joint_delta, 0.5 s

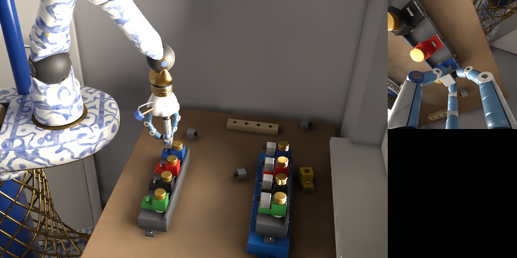R joints 59 23 47 136 -32 32 -87, 359 -94 939, 0 0 -100, -15 99 0, 23, tips 0 -21 146, 15 9 145, -17 11 146. Torso joints 586. Base. Camera 301 -1218 1758, 10 81 -58, 99 -13 0

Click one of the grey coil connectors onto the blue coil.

R477527478502453485540485t500512495i489495494m514488492 B500500500
